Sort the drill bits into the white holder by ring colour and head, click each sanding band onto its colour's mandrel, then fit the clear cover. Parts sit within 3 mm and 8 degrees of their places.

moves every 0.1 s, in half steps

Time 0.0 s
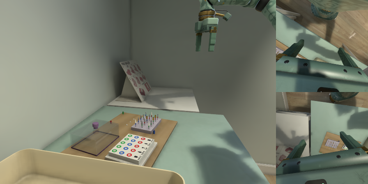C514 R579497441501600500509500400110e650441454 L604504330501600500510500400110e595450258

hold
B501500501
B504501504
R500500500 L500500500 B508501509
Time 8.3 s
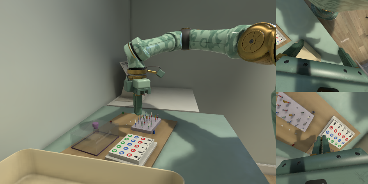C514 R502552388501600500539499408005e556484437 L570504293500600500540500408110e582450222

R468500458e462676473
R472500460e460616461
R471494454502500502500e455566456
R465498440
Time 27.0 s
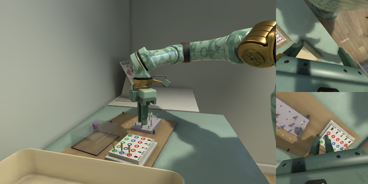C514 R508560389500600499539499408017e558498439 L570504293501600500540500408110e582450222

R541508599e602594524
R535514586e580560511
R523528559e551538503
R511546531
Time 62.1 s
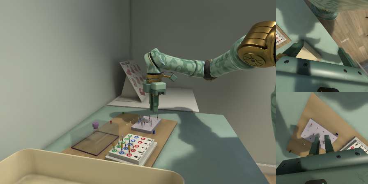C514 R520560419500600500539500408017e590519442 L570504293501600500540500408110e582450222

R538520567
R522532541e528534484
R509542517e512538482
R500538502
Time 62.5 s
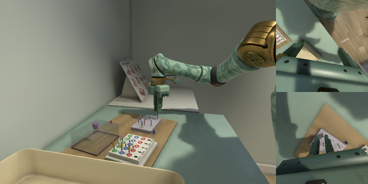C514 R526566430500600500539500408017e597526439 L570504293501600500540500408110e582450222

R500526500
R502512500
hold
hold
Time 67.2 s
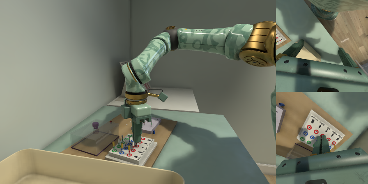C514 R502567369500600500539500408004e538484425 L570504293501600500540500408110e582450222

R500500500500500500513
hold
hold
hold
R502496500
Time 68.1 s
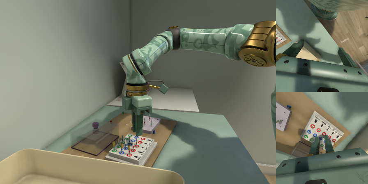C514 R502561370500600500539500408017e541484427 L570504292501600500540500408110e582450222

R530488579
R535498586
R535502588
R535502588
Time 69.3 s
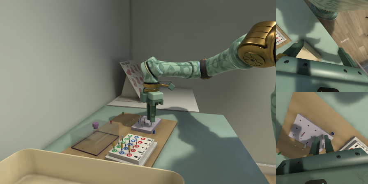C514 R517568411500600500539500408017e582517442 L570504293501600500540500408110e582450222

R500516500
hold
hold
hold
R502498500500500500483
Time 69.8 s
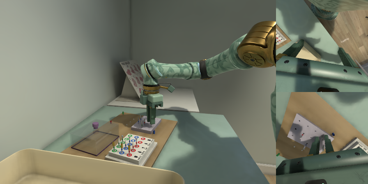C514 R517570411501600501539500408017e582518442 L570504293501600500540500408110e582450222

hold
hold
hold
R500492500
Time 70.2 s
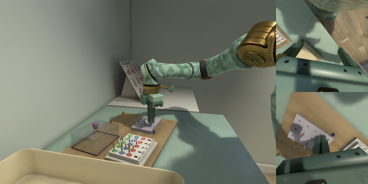C514 R517570411501600501539500408003e582518442 L570504293501600500540500408110e582450222

R500472500
R499448496
R495430491
R480428475
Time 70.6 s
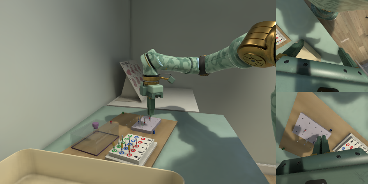C514 R517561410500600501539501408003e581513443 L570504293501600500540500408110e582450222

R458442447
R446462431
R445482429
R451494438
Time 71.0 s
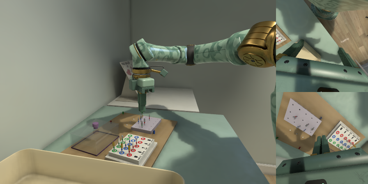C514 R506552396501600502539501408003e564501441 L570504293501600500540500408110e582450222

R453498442
R453502440
R448512435498500502500
R453524440
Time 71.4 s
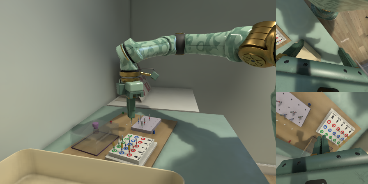C514 R496554384501600501539501408003e549489434 L570504293500600500540500408110e582450222

R470536462
R486540486
R496530499
R500516500
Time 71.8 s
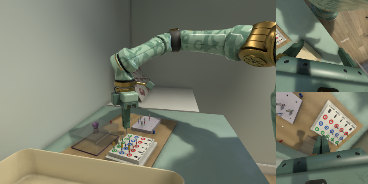C514 R493561380501600501539500408003e542485429 L570504293501600500540500408110e582450222

hold
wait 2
R500500502
R500504500
R502508500
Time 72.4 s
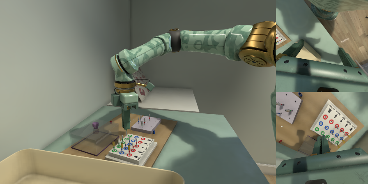C514 R493562380500600501539500408003e542486429 L570504293501600500540500408110e582450222

R502510500
R500512500
R500512500
R500510500
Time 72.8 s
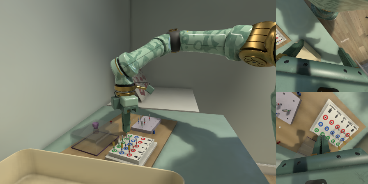C514 R493564380501600501539500408003e541486428 L570504293501600500540500408110e582450222

R502510500
R502512500
R500512500
R500510500
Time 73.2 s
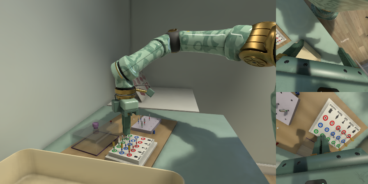C514 R493566380501600501539500408004e541486428 L570504293501600500540500408110e582450222

hold
hold
R500500502500500500513
hold
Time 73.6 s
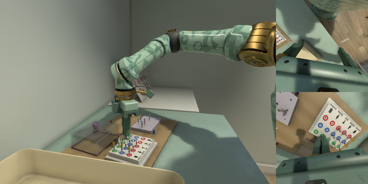C514 R493567380501600501539500408004e541486427 L570504293501600500540500408110e582450222

hold
R502498500
hold
R502484500
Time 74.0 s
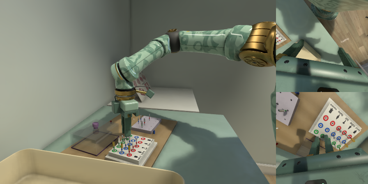C514 R493567380501600501539500408017e541486428 L570504293501600500540500408110e582450222

R500462500
R507456519
R517468550
R526484579
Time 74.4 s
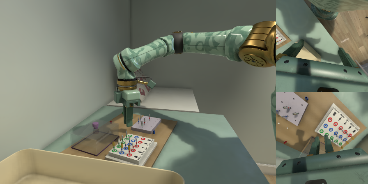C514 R494560385500600501539501408017e546488432 L570504292501600500540500408110e582450222

R530496597
R531502605
R534504608
R531508601
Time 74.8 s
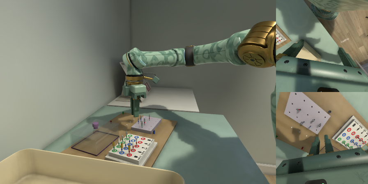C514 R501560408500600500539500408017e563502441 L570504293501600500540500408110e582450222

R526516585
R518530556
R508542527
R501542506
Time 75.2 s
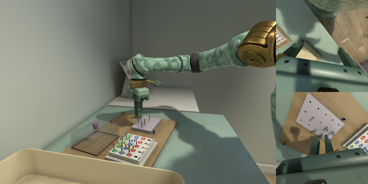C514 R504567418501600500539500408017e572510442 L570504293501600500540500408110e582450222

R500532500
R502518500
hold
R500500500
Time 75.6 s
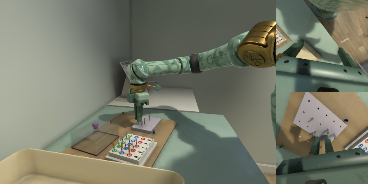C514 R504570418501600501539500408017e572510442 L570504293501600500540500408110e582450222

hold
R500498500500500500483
hold
hold
hold
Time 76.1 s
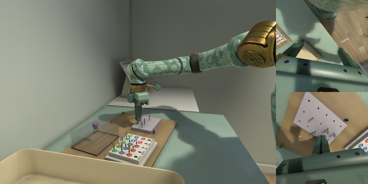C514 R504570418501600501539500408003e571510442 L570504293501600500540500408110e582450222

hold
R500486500
R502466500
R501444494
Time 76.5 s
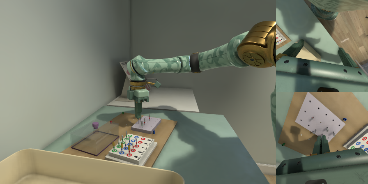C514 R504566418500600500539500408003e572510442 L570504293501600500540500408110e582450222

R500428484
R496430458
R491446424
R489468407
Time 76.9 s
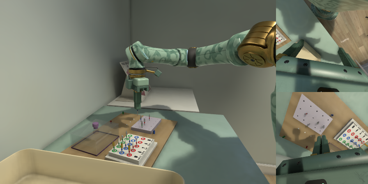C514 R503554409500600501539501408003e567504442 L570504293501600500540500408110e582450222

R489486411
R492496418
R491500421
R490506417
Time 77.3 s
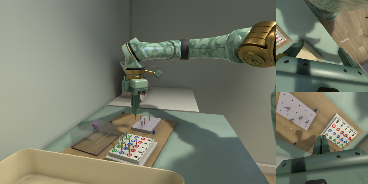C514 R500552390501600501539501408003e556494438 L570504293501600500540500408110e582450222

R489514413
R492528430
R494540460
R498538486
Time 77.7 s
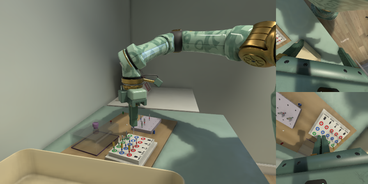C514 R499559377501600501539501408003e545486431 L570504293501600500540500408110e582450222

R500526498
R500512500
hold
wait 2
R500502500
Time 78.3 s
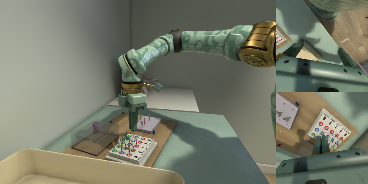C514 R499561377501600501539500408003e544486430 L570504293501600500540500408110e582450222

R500506500
R500508500
R502510500
R502510500
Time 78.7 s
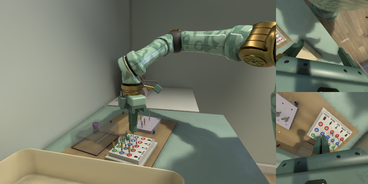C514 R499563377501600501539500408003e543486430 L570504293501600500540500408110e582450222

R500510500
R500510500
R502512500
R502512500
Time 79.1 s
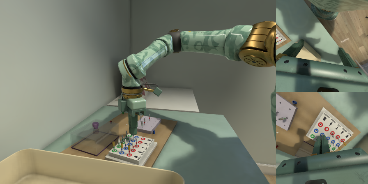C514 R499565377501600501539500408003e543486429 L570504293501600500540500408110e582450222

R500512502
R500508502
hold
hold
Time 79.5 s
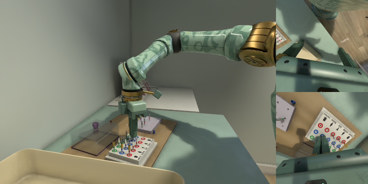C514 R499567377501600500539500408003e542487429 L570504293501600500540500408110e582450222

hold
R500500500500500500514
hold
hold
hold
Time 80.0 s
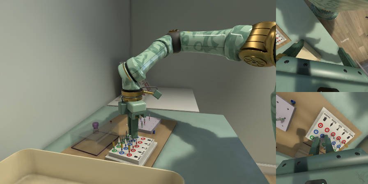C514 R499567377501600500539500408017e542486429 L570504293501600500540500408110e582450222

R502488500
R502466500
R506454515
R516464544
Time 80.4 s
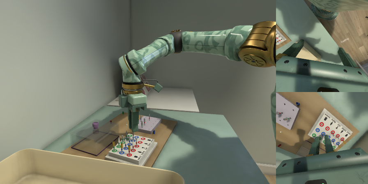C514 R500561379500600500539500408017e545487431 L570504292501600500540500408110e582450222

R526482569
R532496580
R532502584
R532502584
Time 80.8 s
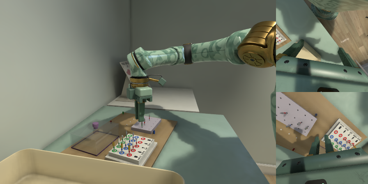C514 R505560396500600500539500408017e560500440 L570504293501600500540500408110e582450222

R532502584
R533502586
R533504586
R533504586
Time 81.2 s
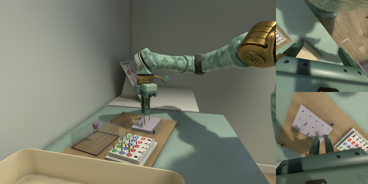C514 R512560413500600500539500408017e576512442 L570504293501600500540500408110e582450222

R530506583
R527512577
R523524559
R513540533
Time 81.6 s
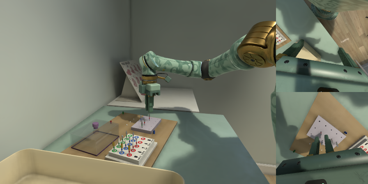C514 R516563426500600500539500408017e586518442 L570504293501600500540500408110e582450222

R503544510
R500534500
R500520498
R502508500
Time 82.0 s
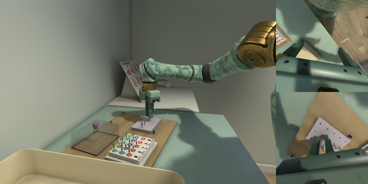C514 R516570427501600500539500408017e587522440 L570504293501600500540500408110e582450222

hold
hold
hold
R500498500500500500483
hold
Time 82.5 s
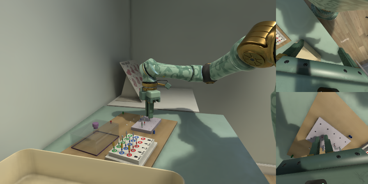C514 R517570427501600500539500408004e587522440 L570504293501600500540500408110e582450222

hold
hold
R500490500
R500470500
R501448496
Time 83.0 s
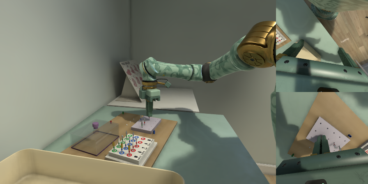C514 R516568427500600500539500408003e587521441 L570504293501600500540500408110e582450222

R500430486
R493428465
R484442432
R479464408
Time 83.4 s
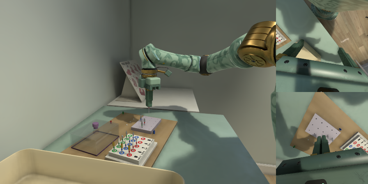C514 R515554420500600501539501408003e582511443 L570504293501600500540500408110e582450222

R478484402
R480494404
R480498406
R478500406
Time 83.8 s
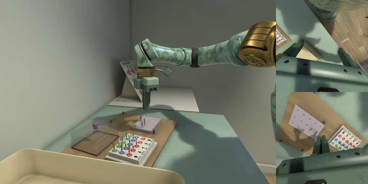C514 R511552400501600501539501408003e568503442 L570504293501600500540500408110e582450222

R478500406
R479502408
R479510408
R481524424
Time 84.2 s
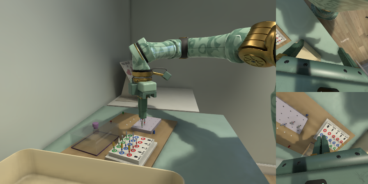C514 R507553381501600501539501408003e552492436 L570504293501600500540500408110e582450222

R489538455
R495540482
R499528496
R498514500
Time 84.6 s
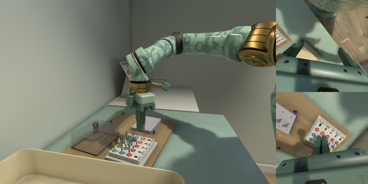C514 R505560375501600501539500408003e546488432 L570504293501600500540500408110e582450222

hold
hold
hold
R502502500
R500504500
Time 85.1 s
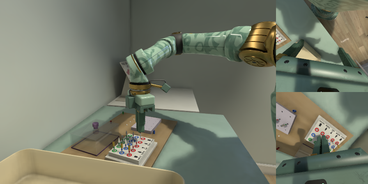C514 R505562375501600500539500408003e545488431 L570504293501600500540500408110e582450222

R500508500
R500510500
R500512500
R500510500
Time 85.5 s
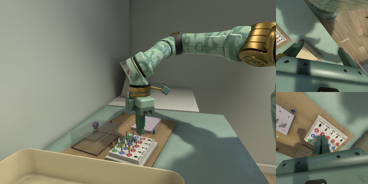C514 R505563375501600500539500408003e545488431 L570504293501600500540500408110e582450222

R502510500
R502510500
R502512500
R500512500e496494499
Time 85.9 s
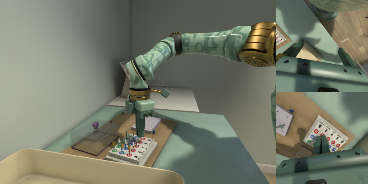C514 R505566375501600500539500408004e544489431 L570504293501600500540500408110e582450222

R500510500e495492497
Re498494498
hold
hold
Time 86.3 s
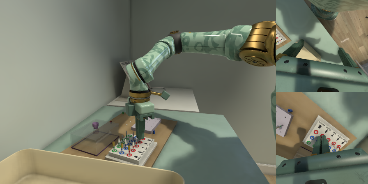C514 R505568374501600500539500408004e544488430 L570504293501600500540500408110e582450222

R500498500500500502513
hold
hold
R502500500
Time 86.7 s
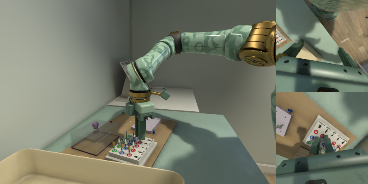C514 R505567375500600500539500408017e544488430 L570504293501600500540500408110e582450222

R502492500
R502472500
R501456510
R504462540
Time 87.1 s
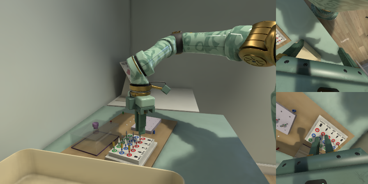C514 R505563375500600500539501408017e546488432 L570504293501600500540500408110e582450222

R508478570
R508492584
R508500586
R508504586
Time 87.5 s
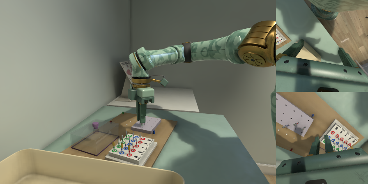C514 R506560391500600500539500408017e559498439 L570504293501600500540500408110e582450222

R508506584
R508512582
R506522568
R504536540
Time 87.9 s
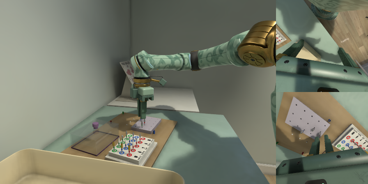C514 R507563408500600500539500408017e571507442 L570504293501600500540500408110e582450222

R502540512
R500534500
R500522500
hold
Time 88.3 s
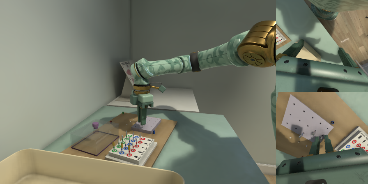C514 R507570408500600500539500408017e571509442 L570504293501600500540500408110e582450222

R502502500
hold
hold
R500500500500500500483
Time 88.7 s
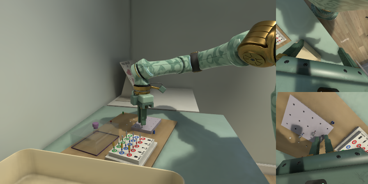C514 R507570408500600500539500408017e571509442 L570504293501600500540500408110e582450222

hold
R500498500
hold
R500492500
